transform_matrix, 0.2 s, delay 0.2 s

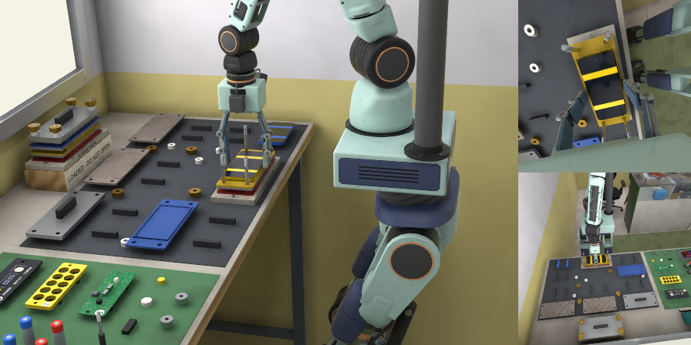R 336 -2 59, 0 0 -100, -100 -2 0, 82. Base. Camera -194 1584 776, 27 -87 -41, -96 -28 -5
matrix: 0.023 -1.000 -0.001 0.336 -1.000 -0.023 -0.003 -0.002 0.003 0.001 -1.000 0.059; gripper: 0.082
base: 0.000 0.000 0.000

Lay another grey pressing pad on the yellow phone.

matrix: 0.021 -1.000 -0.002 0.344 -1.000 -0.021 -0.004 -0.002 0.004 0.002 -1.000 0.090
